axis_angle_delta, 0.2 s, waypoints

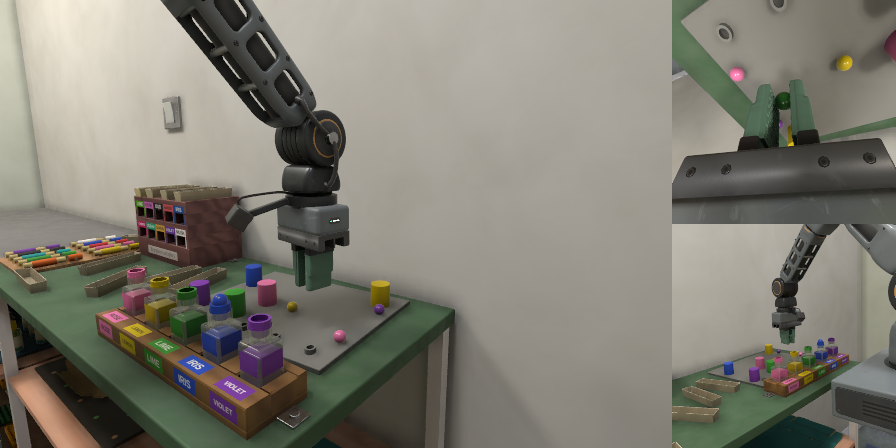R 523 -74 83, 1 0 -100, 20 98 0, 14. Base. Camera 143 -418 250, 77 61 -18, 62 -78 -1

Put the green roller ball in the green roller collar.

position: -4.5 2.3 1.5; rotation: 0.03 0.02 1.00 4.3; gripper: 1.0
